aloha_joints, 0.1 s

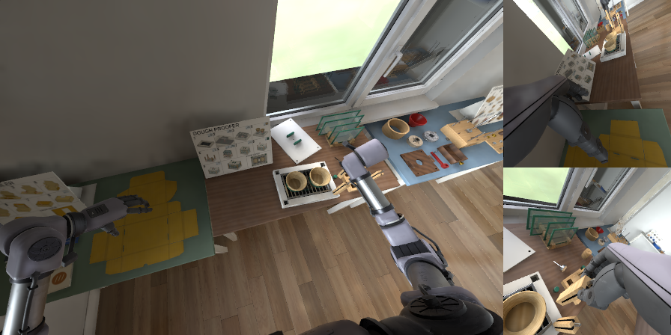R joints 0 41 103 6 -90 74, 432 -567 1146, 0 0 -100, 37 -93 0, 17, tips 14 29 124, 22 60 125, 5 61 125, -12 43 55, -28 40 51. L joints 6 51 121 78 -82 -31, 435 339 1214, 0 0 -100, -50 87 0, 96, tips 15 12 123, 26 -105 124, 5 -106 125, -16 -106 122, -40 -102 103. Torso joints 709. Base. Head -17 63. Camera 220 -19 1802, 43 -13 -89, -30 -95 0
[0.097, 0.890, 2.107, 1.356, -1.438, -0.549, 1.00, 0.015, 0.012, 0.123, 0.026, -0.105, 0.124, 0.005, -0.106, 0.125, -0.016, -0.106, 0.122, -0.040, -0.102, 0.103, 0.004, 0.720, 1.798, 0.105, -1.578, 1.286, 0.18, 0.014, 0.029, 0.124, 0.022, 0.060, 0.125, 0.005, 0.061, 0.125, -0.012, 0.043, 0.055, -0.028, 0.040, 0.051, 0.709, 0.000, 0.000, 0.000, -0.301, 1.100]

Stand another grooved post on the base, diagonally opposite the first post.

[0.096, 0.891, 2.107, 1.358, -1.436, -0.550, 1.00, 0.015, 0.012, 0.123, 0.026, -0.105, 0.124, 0.005, -0.106, 0.125, -0.016, -0.106, 0.122, -0.040, -0.102, 0.103, 0.079, 0.547, 1.841, 0.007, -1.552, 1.010, 0.02, 0.022, 0.073, 0.101, 0.020, 0.035, 0.114, 0.005, 0.040, 0.113, -0.012, 0.042, 0.056, -0.027, 0.040, 0.051, 0.709, 0.000, 0.000, 0.000, -0.298, 1.100]
